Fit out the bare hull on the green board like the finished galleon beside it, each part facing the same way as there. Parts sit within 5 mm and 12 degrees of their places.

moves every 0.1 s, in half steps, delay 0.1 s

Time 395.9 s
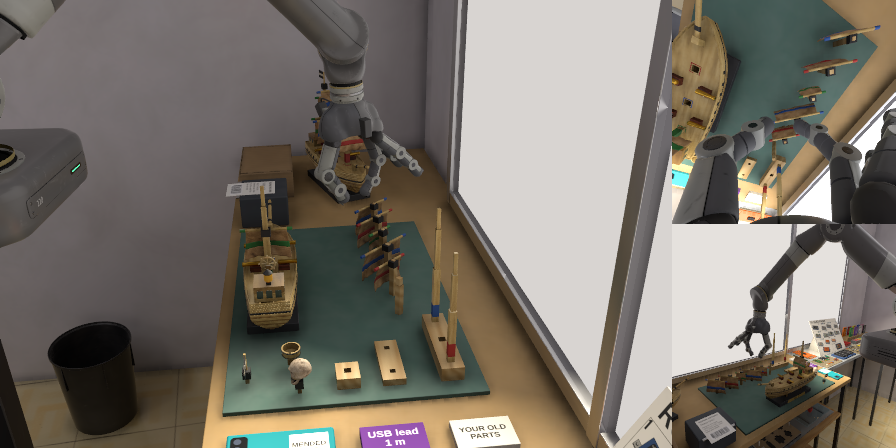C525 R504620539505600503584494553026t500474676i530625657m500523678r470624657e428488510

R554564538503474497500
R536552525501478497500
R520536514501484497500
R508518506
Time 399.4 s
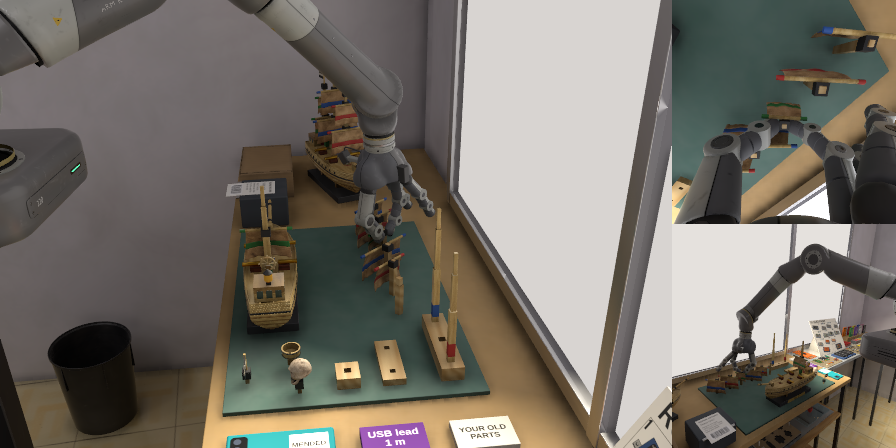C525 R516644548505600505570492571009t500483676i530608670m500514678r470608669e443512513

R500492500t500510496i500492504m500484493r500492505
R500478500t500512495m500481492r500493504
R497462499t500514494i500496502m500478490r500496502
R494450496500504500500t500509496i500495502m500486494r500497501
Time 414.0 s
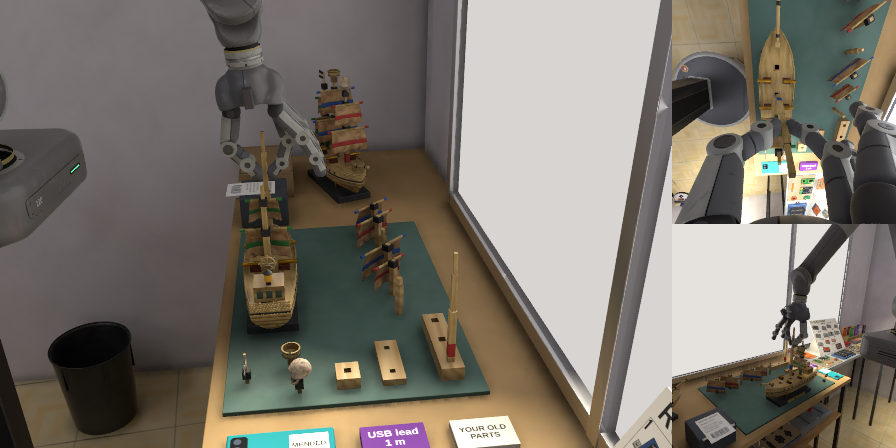C525 R463598514509600501599491508002t500486675i530594677m500511677r470594676e391458492

hold
R500500500
hold
hold
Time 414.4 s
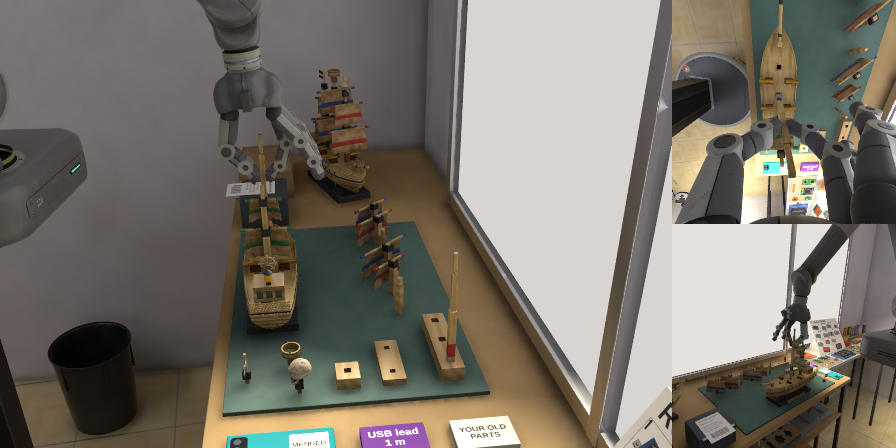C525 R463598514508600501599491508002t500486675i530594677m500511677r470594676e392458492

hold
R501504502
R501510502
R503512501
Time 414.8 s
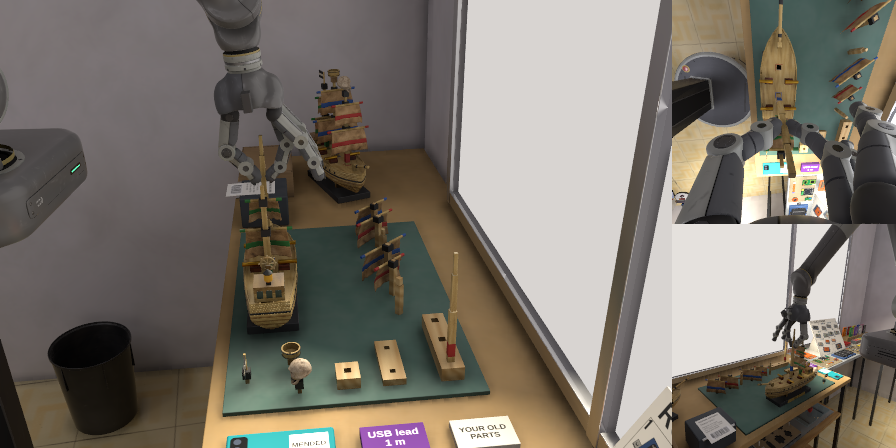C525 R463599514508600501599492508002t500486675i530594677m500511677r470594676e392458492

R500510500
R500508500
R499506498
hold
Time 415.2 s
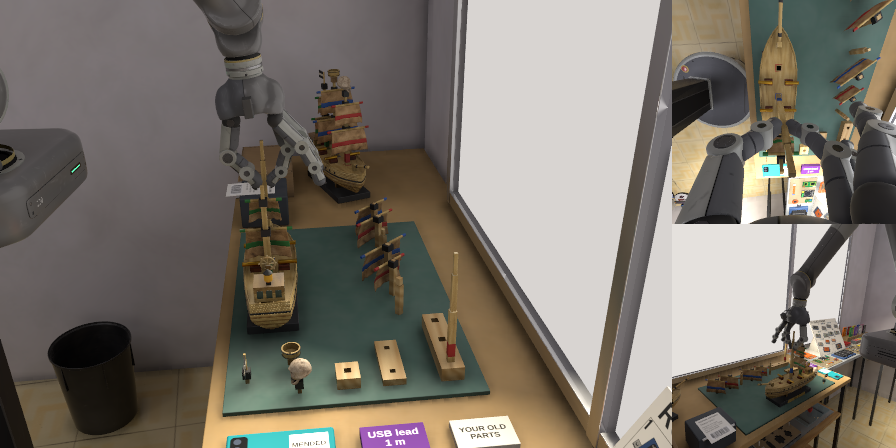C525 R463601515508600501599492508002t500486675i530594677m500511677r470594676e393459494

hold
R500500500
hold
R500502500
R500512500
R500524500
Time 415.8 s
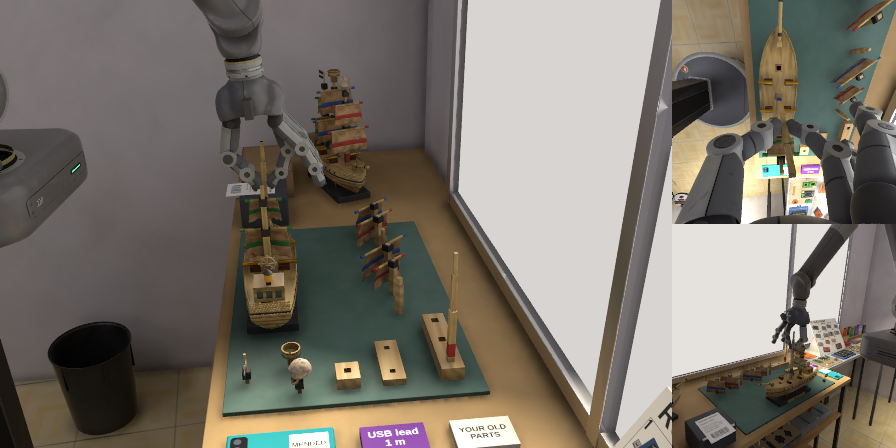C525 R463602515508600501599492508002t500486675i530594677m500511677r470594676e394459494

R500524500
R498518501
R500510500
hold
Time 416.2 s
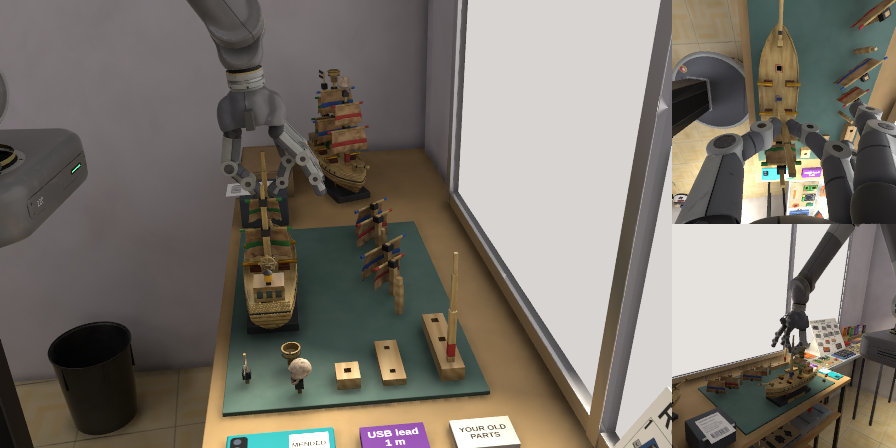C525 R463606515508600501599492508002t500486675i530594677m500511677r470594676e396461497

R500500500
hold
Rt500514494m500477489
Rt500505498m500492497
Rt500499500m500501500
Rt500498500m500502500
Rt500497500m500503500
Rt500496500m500503500
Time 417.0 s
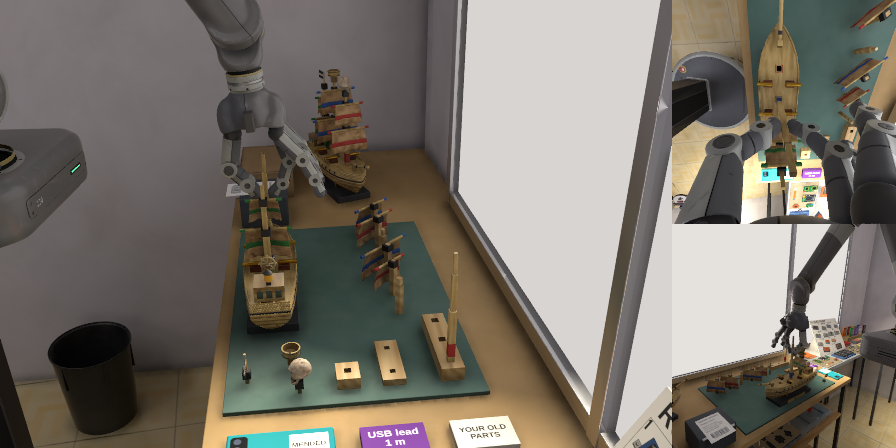C525 R463607515508600501599492508006t500484675i530594677m500514678r470594676e396461497

Rt500493500i500515492m500506500r500514493
Rt500495500i500520488m500505500r500517491
Ri500521487m500503500r500521488
Ri500516489r500518488
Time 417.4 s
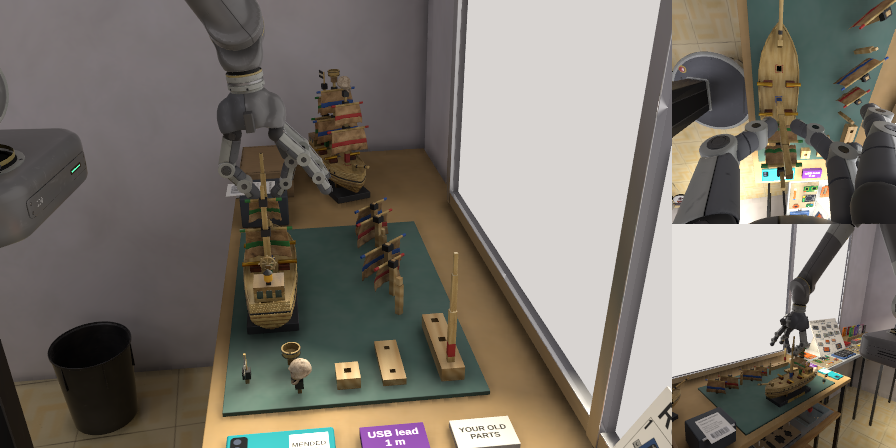C525 R463607515508600501599492508018t500478675i530612667m500519678r470611668e397461497

Ri500512491r500513490
Ri500507494r500507494
Rr500504496
Ri500502498
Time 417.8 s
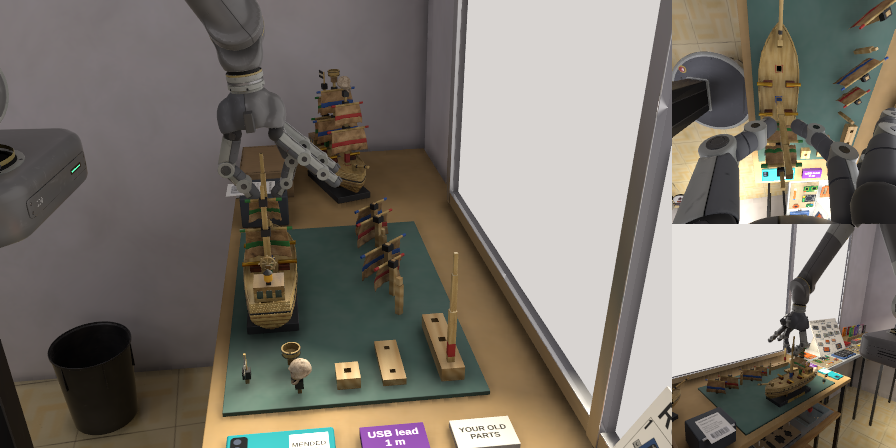C525 R463607515508600501599492508018t500478675i530623659m500520678r470622659e397461497

Ri500504496r500503497
Rr500503497
Ri500504496
Ri500504496
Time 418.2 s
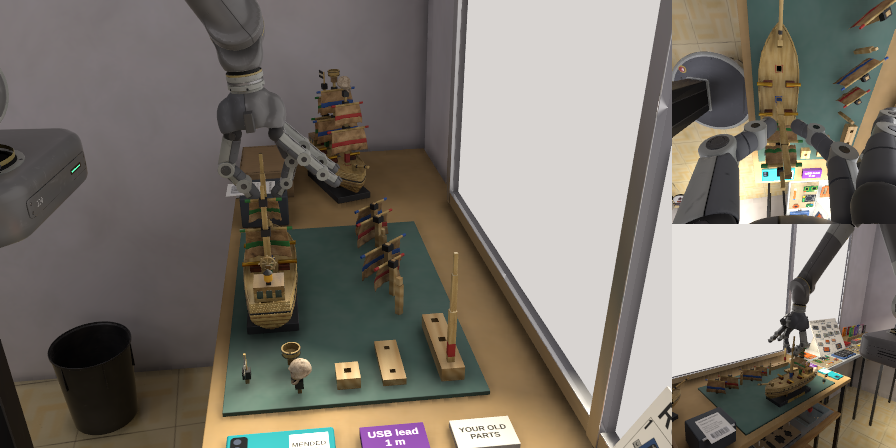C525 R463607515508600501599492508018t500478675i530622659m500520678r470621660e397461497

hold
Ri500503497r500503497
hold
hold
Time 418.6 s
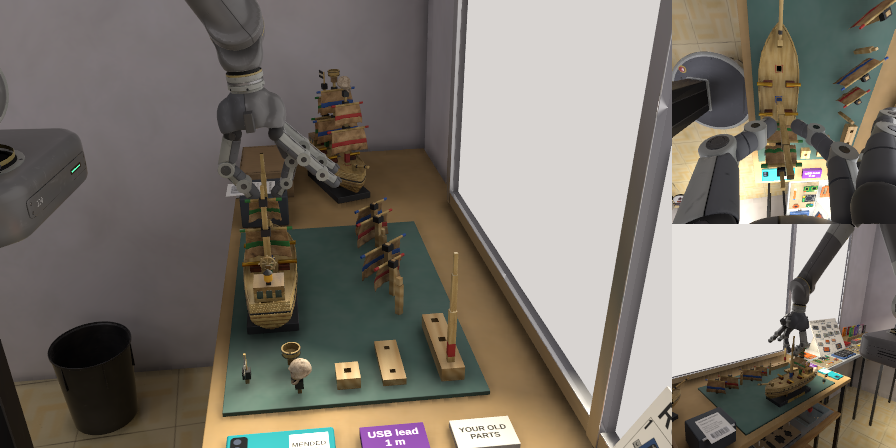C525 R463607515508600501599492508018t500478675i530622660m500520678r470620661e397461497

R500482500r500503497
R500462500
R500442500i500503497r500503497
R500430500r500506494
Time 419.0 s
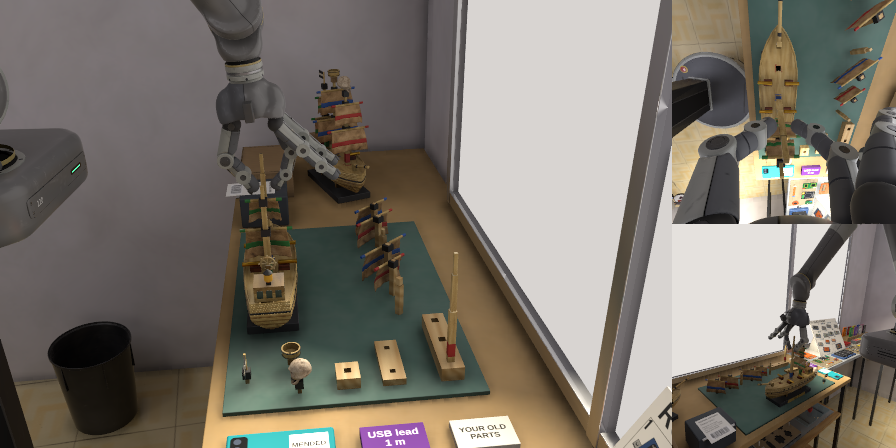C525 R463601515508600501599491508018t500478675i530621660m500520678r470618663e394460494

R500424500
R502426499t500495500i500503497m500505500
R507436502t500494500m500506500
R517450505
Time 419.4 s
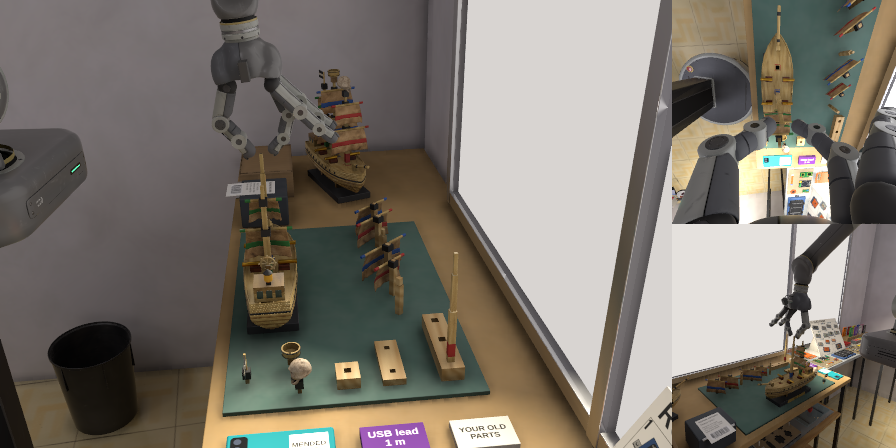C525 R463585515509600501599491508022t500476675i530620661m500522678r470619662e386455484

R534476511500498500500i500503497r500506495
R553504517500494500500r500503497
R569532522498486501500i500503497r500503497
R579554525498478501500i500507494r500503497
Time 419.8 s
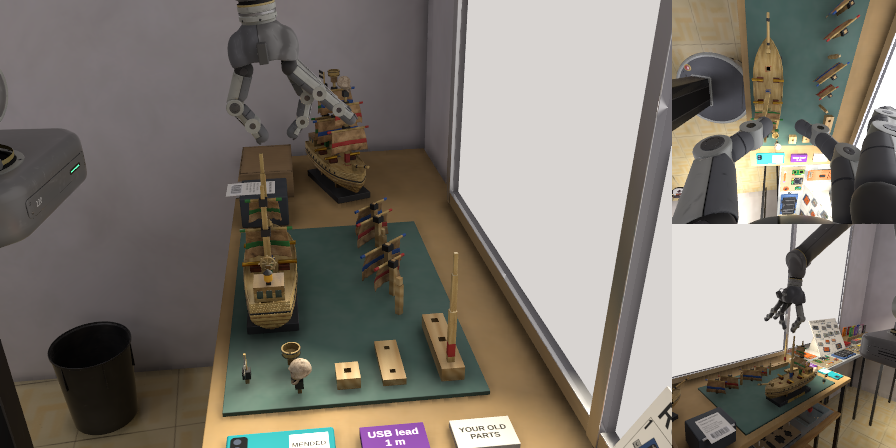C525 R472582518509600501599491511030t500472675i530618663m500525678r470622660e388456486

R581566525500474500500
R578570521502474499500i500508493e581554554
R575574520502474499500i500503497
R574578523502472499500
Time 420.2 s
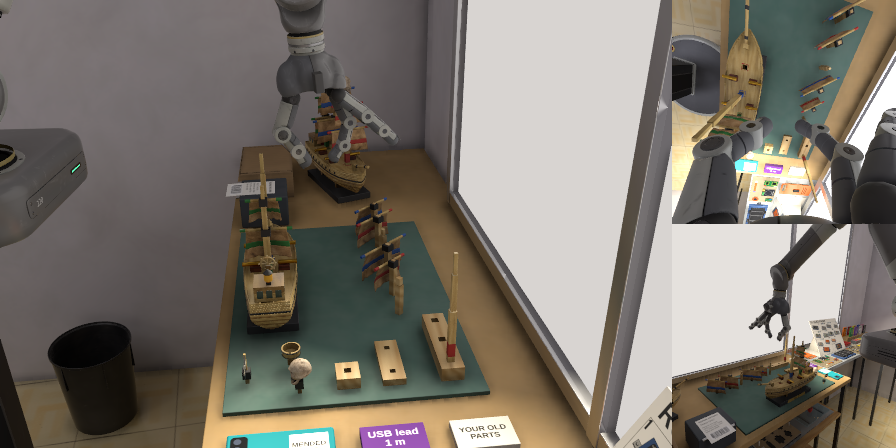C525 R489596523507600502595493530030t500472675i530625657m500525678r470624657e405466500

R571580522501472497500
R569580520501472497500
R567582521502470499500
R564584520502470499500
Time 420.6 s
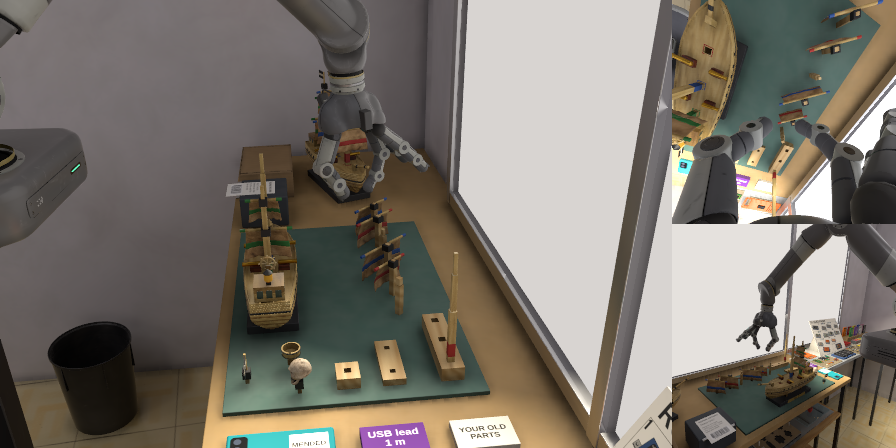C525 R506616529505600503585494552030t500472675i530625657m500525678r470625657e428485507

R559584517501470497500
R550580514501472497500
R534562511501478497500
R519542506501484497500
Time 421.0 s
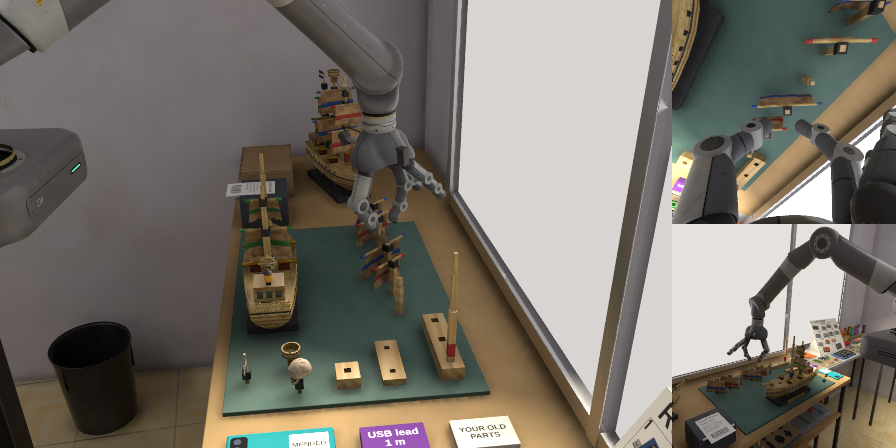C525 R516631532504600504574495567030t500472675i530625657m500525678r470625657e438498508

R507520502
hold
R498500501502500499500
hold
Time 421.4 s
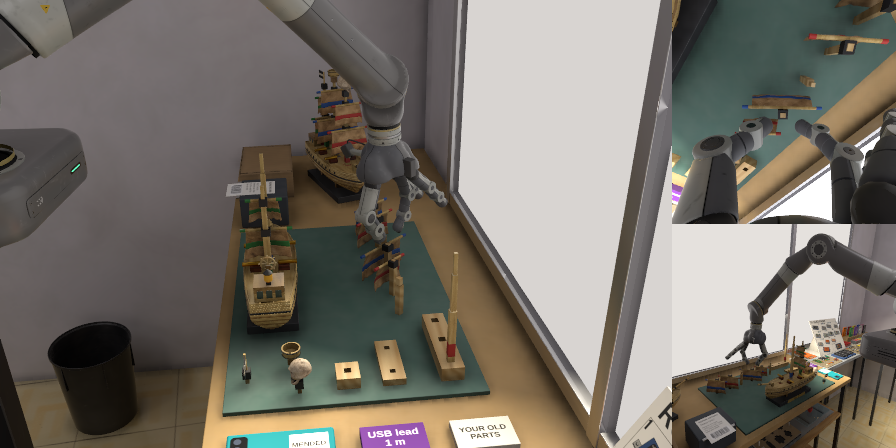C525 R518635532505600504571493571030t500472675i530625657m500525678r470625657e442503508

hold
hold
hold
R502510499
R501522497
